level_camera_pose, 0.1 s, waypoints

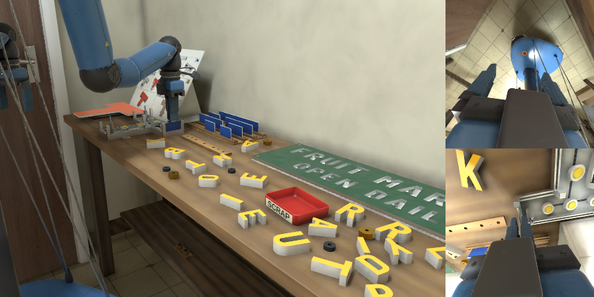R -172 298 1240, 0 100 0, -58 0 82, 9. L -680 254 1216, 0 100 0, 95 0 -33, 94. Base. Camera 360, 0 32 95, 100 1 0
R457574560500600500442500582009 L330563554500600500595500467094 B500500500

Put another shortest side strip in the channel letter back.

R457571560500600500442500581014
